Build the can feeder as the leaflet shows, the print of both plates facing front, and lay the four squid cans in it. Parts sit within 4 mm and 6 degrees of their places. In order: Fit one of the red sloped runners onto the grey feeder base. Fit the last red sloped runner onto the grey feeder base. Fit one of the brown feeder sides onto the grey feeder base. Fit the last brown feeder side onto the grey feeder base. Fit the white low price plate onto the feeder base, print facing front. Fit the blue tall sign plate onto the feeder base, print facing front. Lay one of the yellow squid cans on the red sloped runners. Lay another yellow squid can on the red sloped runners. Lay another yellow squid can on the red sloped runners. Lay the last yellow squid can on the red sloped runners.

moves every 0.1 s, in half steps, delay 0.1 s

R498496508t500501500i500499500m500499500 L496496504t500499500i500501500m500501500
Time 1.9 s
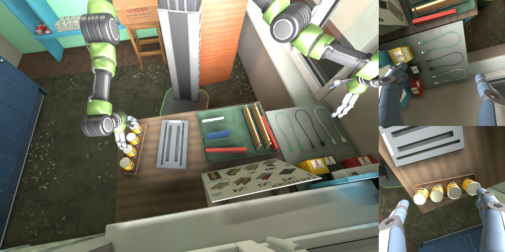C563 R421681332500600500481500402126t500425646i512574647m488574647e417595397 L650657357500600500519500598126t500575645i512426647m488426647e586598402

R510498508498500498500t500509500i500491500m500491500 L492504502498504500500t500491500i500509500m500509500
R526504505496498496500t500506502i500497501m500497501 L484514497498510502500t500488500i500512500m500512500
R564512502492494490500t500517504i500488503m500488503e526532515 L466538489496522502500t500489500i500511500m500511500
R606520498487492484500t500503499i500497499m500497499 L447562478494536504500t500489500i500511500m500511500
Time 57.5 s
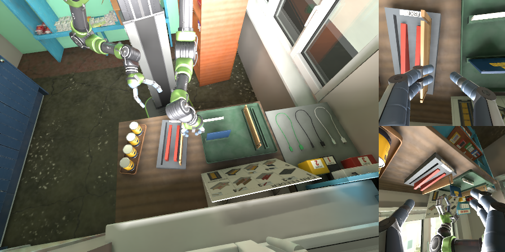C563 R441684386559564450564500577109t500437646i512563647m488563646e345652470 L499700341491600500600509499031t500524645i512476646m488476646e491648427

L669488538500490498500
L669492540500490498500
L669496540500490498500
L669500540500490498500
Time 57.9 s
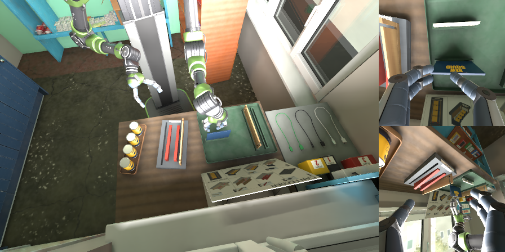C563 R441684386559564450564500576109t500437646i512563647m488563646e345652470 L526698347491600499600509505031t500524645i512476646m488476646e502651432

L669506538500490498500
L667510538500490496500
L663518537500490496500
L653524537500492498500
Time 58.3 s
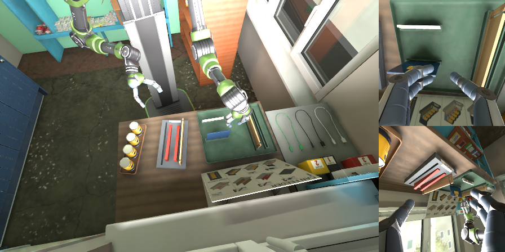C563 R442684386559564450564500576109t500437646i512563647m488563646e345652470 L554699353492600499599508510031t500525645i512476646m488476646e513650433

L631534530500492498500
L603538523
L564540516500496498500
L530534509
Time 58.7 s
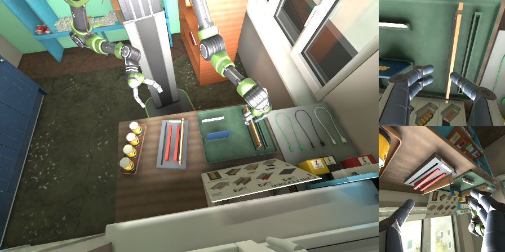C563 R442684386559564450564500576109t500437646i512563647m488563646e345652470 L578704358493600499599508515031t500525645i512476646m488476646e523646432

L508522504
L500510502
hold
hold
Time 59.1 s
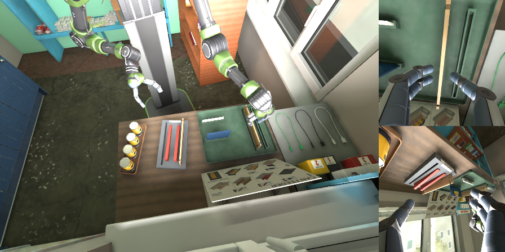C563 R442684386559564450564500576109t500437646i512563647m488563646e345652470 L582709359493600499599507516031t500525645i512476646m488476646e525645432

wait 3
L498498500
L496498500
hold
hold
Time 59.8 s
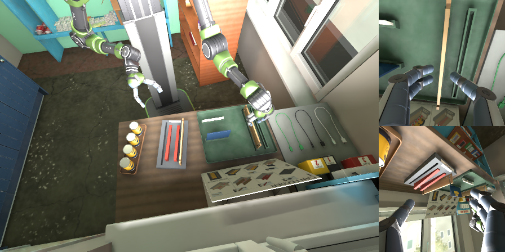C563 R442684386559564450564500576109t500437646i512563647m488563646e345652470 L581709359493600499599507516031t500525645i512476646m488476646e525645432

hold
L498512502t500497500i500503500m500503500
L496526502t500496500i500504500m500504500
L496540502
